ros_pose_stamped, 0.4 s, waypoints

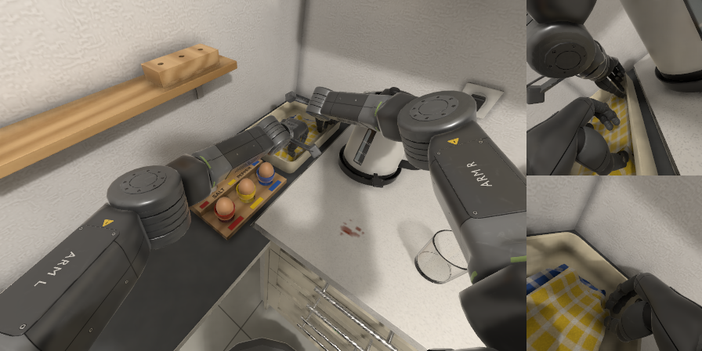R 723 -361 25, 18 -11 -98, 73 -65 21, 10, tips 15 34 124, 24 59 125, 6 59 125, -10 40 66, -22 39 59. L 629 -239 34, 29 -19 -94, -70 63 -34, 42, tips 15 -18 125, 24 -75 125, 6 -75 125, -10 -41 65, -21 -39 60. Base. Head -11 46. Camera 81 -19 520, 67 -14 -73, -20 -98 0
right_pose: {position: {x: 0.7230, y: -0.3614, z: 0.0245}, orientation: {x: 0.906, y: 0.410, z: 0.058, w: 0.088}}
right_gripper: {position: 0.0096}
right_thumb: {thumb_x: 0.0148, thumb_y: 0.0345, thumb_z: 0.1244}
right_index: {index_x: 0.0239, index_y: 0.0588, index_z: 0.1252}
right_middle: {middle_x: 0.0062, middle_y: 0.0593, middle_z: 0.1253}
right_ring: {ring_x: -0.0100, ring_y: 0.0402, ring_z: 0.0658}
right_little: {little_x: -0.0217, little_y: 0.0394, little_z: 0.0594}
left_pose: {position: {x: 0.6294, y: -0.2389, z: 0.0335}, orientation: {x: -0.404, y: 0.898, z: -0.146, w: 0.095}}
left_gripper: {position: 0.0421}
left_thumb: {thumb_x: 0.0151, thumb_y: -0.0183, thumb_z: 0.1246}
left_index: {index_x: 0.0239, index_y: -0.0755, index_z: 0.1253}
left_middle: {middle_x: 0.0063, middle_y: -0.0753, middle_z: 0.1250}
left_ring: {ring_x: -0.0099, ring_y: -0.0407, ring_z: 0.0653}
left_little: {little_x: -0.0215, little_y: -0.0387, little_z: 0.0598}
base: {forward: 0.0000, left: 0.0000, turn_left: 0.000}
head: {pan: -0.199, tilt: 0.801}

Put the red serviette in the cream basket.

right_pose: {position: {x: 0.7298, y: -0.3644, z: 0.0241}, orientation: {x: 0.905, y: 0.409, z: 0.068, w: 0.094}}
right_gripper: {position: 0.0100}
right_thumb: {thumb_x: 0.0149, thumb_y: 0.0342, thumb_z: 0.1245}
right_index: {index_x: 0.0239, index_y: 0.0590, index_z: 0.1253}
right_middle: {middle_x: 0.0062, middle_y: 0.0595, middle_z: 0.1254}
right_ring: {ring_x: -0.0100, ring_y: 0.0405, ring_z: 0.0665}
right_little: {little_x: -0.0214, little_y: 0.0397, little_z: 0.0592}
left_pose: {position: {x: 0.6264, y: -0.2349, z: 0.0307}, orientation: {x: -0.405, y: 0.899, z: -0.139, w: 0.092}}
left_thumb: {thumb_x: 0.0150, thumb_y: -0.0176, thumb_z: 0.1245}
left_index: {index_x: 0.0243, index_y: -0.0755, index_z: 0.1258}
left_middle: {middle_x: 0.0063, middle_y: -0.0753, middle_z: 0.1249}
left_ring: {ring_x: -0.0100, ring_y: -0.0407, ring_z: 0.0655}
left_little: {little_x: -0.0212, little_y: -0.0387, little_z: 0.0598}
base: {forward: -0.0001, left: 0.0000, turn_left: 0.000}
head: {pan: -0.201, tilt: 0.803}
